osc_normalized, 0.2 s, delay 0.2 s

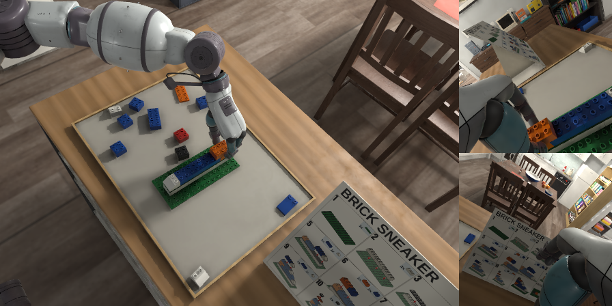R 670 -452 365, 0 0 -100, 100 0 0, 119, tips 21 -14 152, 30 130 154, 6 130 155. L 837 29 81, 1 -4 -100, -9 100 -4, 15, tips 22 -34 153, 24 -81 155, 9 -56 78. Base. Camera 505 -319 848, 37 36 -85, 82 -56 12

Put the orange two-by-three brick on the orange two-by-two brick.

[0.000, 0.000, 0.000, 0.000, 0.000, 0.000, -1.00, 0.000, 0.000, 0.000, 0.000, 0.000, 0.000, 0.000, 0.000, 0.000, 0.002, 0.000, 0.029, 0.000, 0.000, 0.000, 0.69, 0.006, 0.013, 0.000, -0.001, -0.025, 0.001, 0.000, 0.000, 0.000, 0.000, 0.000, 0.000]
